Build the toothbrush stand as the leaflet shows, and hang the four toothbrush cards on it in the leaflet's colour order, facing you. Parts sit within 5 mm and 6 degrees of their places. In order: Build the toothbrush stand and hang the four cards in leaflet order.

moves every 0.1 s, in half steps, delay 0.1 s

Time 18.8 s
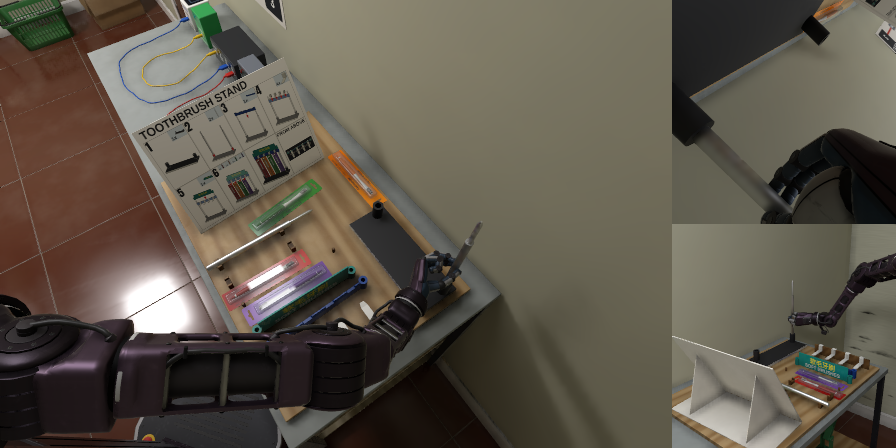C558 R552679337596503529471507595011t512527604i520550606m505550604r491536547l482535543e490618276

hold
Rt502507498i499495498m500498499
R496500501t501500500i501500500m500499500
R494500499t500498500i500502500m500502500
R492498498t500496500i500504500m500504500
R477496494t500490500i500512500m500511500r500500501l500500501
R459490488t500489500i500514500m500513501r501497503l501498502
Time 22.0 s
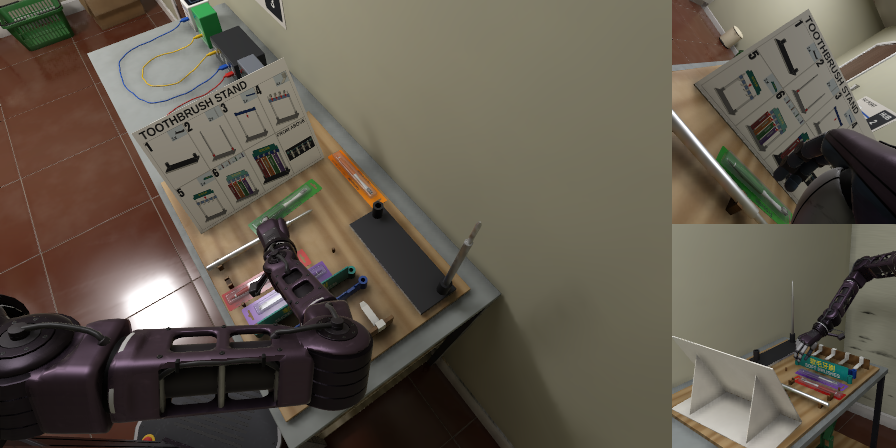C558 R450688360499592539447467578040t512513604i520566606m505566605r492534556l482533550e490618281

R426548536494488528500
R442538528495492522500
R458526520498494516500
R476514511
hold
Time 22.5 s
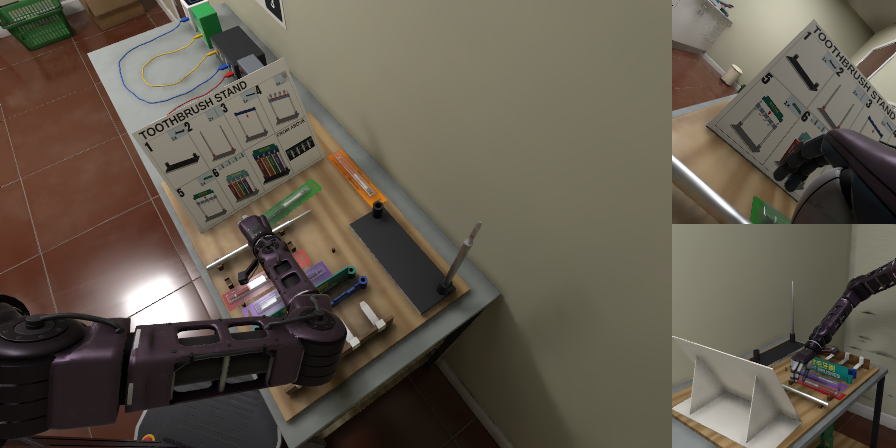C558 R435698368478592533448460575040t512513604i520566606m505566605r492534556l482533550e482632286

R496500501500500500500
R497498499
hold
R500498500
R499516503t501505500i500494500m500495500
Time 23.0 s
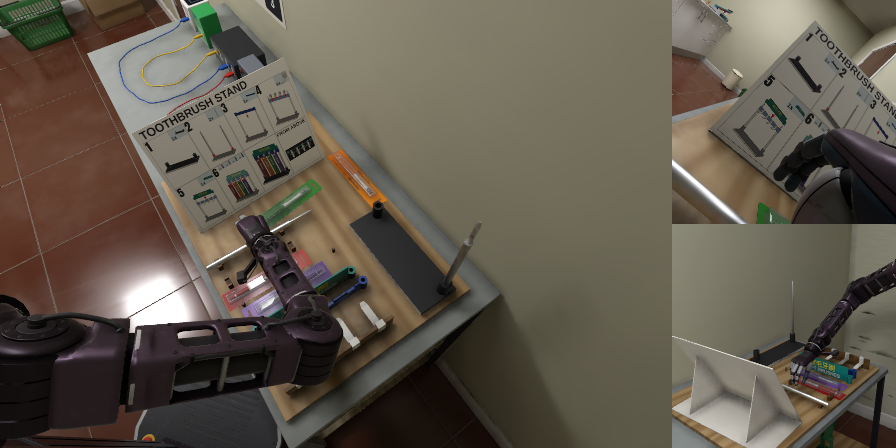C558 R435698368477591533448460575040t512513604i520566606m505566605r492534556l482533550e482632286

R499544503500502500500
R497558502i500494500m500495500
R497548499t500504500i500494500m500495500
R499528498i500494500m500495500
Rt500503500i500493500m500495500
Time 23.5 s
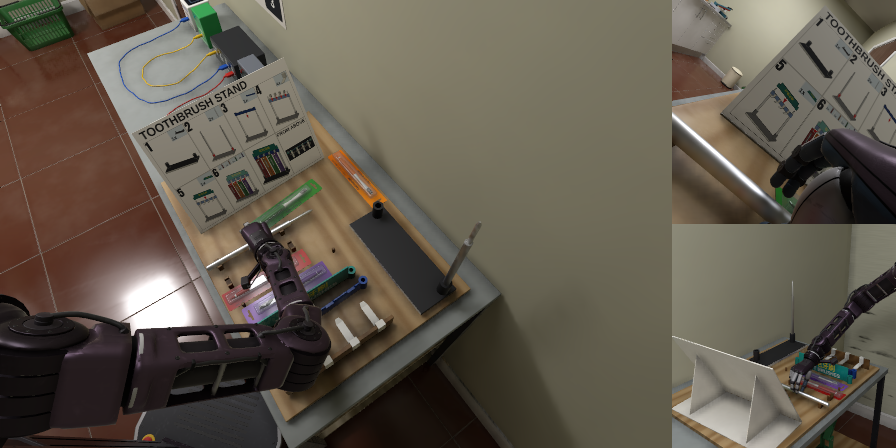C558 R435708368477591533449459576025t513519604i520556606m505557605r492534556l482533550e476641285

Rt500503500i500493500m500495500
Rt500504500i500493499m500495500
Rt500504500i500498499m500495500
Rt500504500m500495500
Rt500504500m500499499
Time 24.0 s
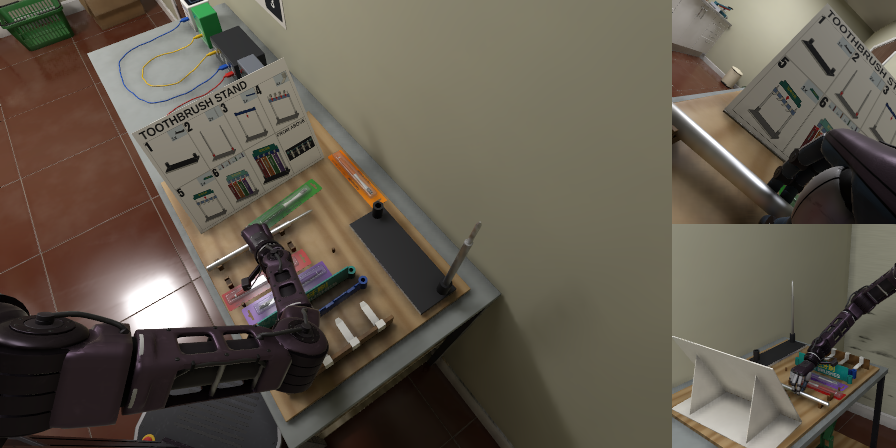C558 R435708368477591534449459576015t513524604i520552605m505551606r492534556l482533550e476641285

Rt500504500m500500499
Rt500502500
Rt500504499i499497499m500495499
Rt500509497i499494498m500492497r500500497l501500498
Rt501513495i498492497m499490496
R497496499m499491496
R497492499t501513496r500500498l500500498
R498484501i499493498r500500498
